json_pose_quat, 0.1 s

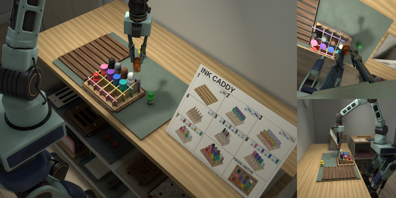R 490 -23 1008, 1 0 -100, 64 -77 1, 21. Base. Camera -274 -828 1910, 51 48 -71, 72 -69 5
{"arm": {"position": [0.490, -0.023, 1.008], "rotation": [0.004, 0.941, 0.340, 0.003], "gripper": 0.021}, "base": [0.000, 0.000, 0.000]}

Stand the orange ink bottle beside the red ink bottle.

{"arm": {"position": [0.454, 0.014, 1.024], "rotation": [0.001, 0.941, 0.340, -0.001], "gripper": 0.000}}
